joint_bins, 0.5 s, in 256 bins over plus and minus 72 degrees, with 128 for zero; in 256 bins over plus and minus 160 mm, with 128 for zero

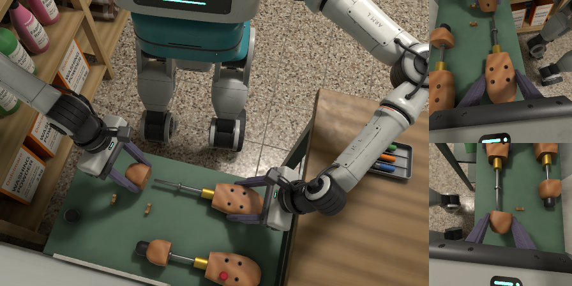R joints 109 38 -122 112 -81 42 -8, 450 -71 50, 13 39 -91, 96 -27 3, 55. L joints 87 52 -104 88 -55 60 -76, 476 169 19, -8 -58 -81, -99 14 0, 73. Torso joints 304. Base. Camera 689 103 907, -37 0 -93, -10 99 4

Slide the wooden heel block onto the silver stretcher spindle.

121 127 129 124 131 128 110 89 128 128 128 128 128 128 128 125 128 128 128 128
